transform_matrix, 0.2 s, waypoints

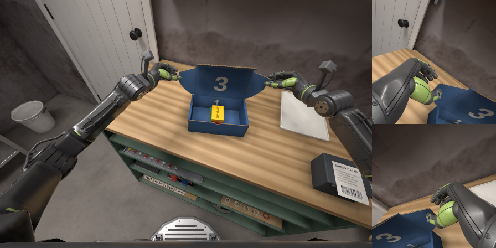R 606 -329 187, 56 72 -41, 80 -60 2, 28, tips 16 28 124, 21 70 125, 4 71 125, -12 69 122, -27 71 109. L 650 36 186, 37 -82 -43, -92 -40 -3, 28, tips 15 -27 123, 21 -70 125, 4 -71 125, -12 -70 122, -28 -71 109. Base. Head 0 52. Camera 99 -2 559, 62 0 -79, 0 -100 0
right matrix: 0.235 0.798 0.555 0.606 0.342 -0.602 0.721 -0.329 0.910 0.021 -0.415 0.187; gripper: 0.028; thumb: 0.016 0.028 0.124; index: 0.021 0.070 0.125; middle: 0.004 0.071 0.125; ring: -0.012 0.069 0.122; little: -0.027 0.071 0.109
left matrix: 0.147 -0.917 0.370 0.650 -0.404 -0.397 -0.824 0.036 0.903 -0.029 -0.429 0.186; gripper: 0.028; thumb: 0.015 -0.027 0.123; index: 0.021 -0.070 0.125; middle: 0.004 -0.071 0.125; ring: -0.012 -0.070 0.122; little: -0.028 -0.071 0.109
base: 0.000 0.000 0.000
head: -0.001 0.902

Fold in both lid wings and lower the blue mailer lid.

right matrix: 0.238 0.790 0.566 0.608 0.338 -0.613 0.714 -0.303 0.910 0.022 -0.413 0.187; gripper: 0.021; thumb: 0.015 0.030 0.125; index: 0.021 0.066 0.125; middle: 0.004 0.067 0.125; ring: -0.012 0.064 0.122; little: -0.027 0.066 0.109
left matrix: 0.144 -0.919 0.368 0.648 -0.404 -0.394 -0.825 0.008 0.903 -0.030 -0.428 0.186; gripper: 0.022; thumb: 0.015 -0.030 0.125; index: 0.021 -0.065 0.126; middle: 0.004 -0.066 0.125; ring: -0.012 -0.065 0.122; little: -0.028 -0.066 0.109
head: 0.000 0.900
